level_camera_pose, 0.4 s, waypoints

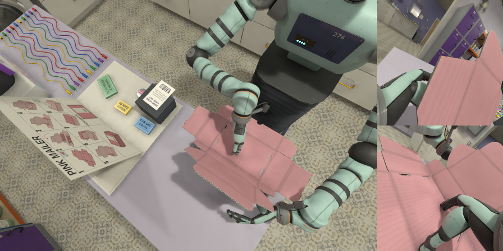R 128 727 183, 1 100 -1, -22 -1 -98, 81, tips 13 -11 103, 18 89 104, 4 89 105. L 106 663 -30, -75 13 65, 64 -12 76, 81, tips 12 8 104, 18 -89 104, 3 -90 105. Base. Camera 1591, -8 94 33, 100 9 0
R532682296501600499478499402081t500500500i500500500m500500500 L526666242425513565564488576081t500500500i500500500m500500500 B500500500

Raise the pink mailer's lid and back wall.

R532683296501600500478500403081m499501500 L533663252433529568570496571081t503506498
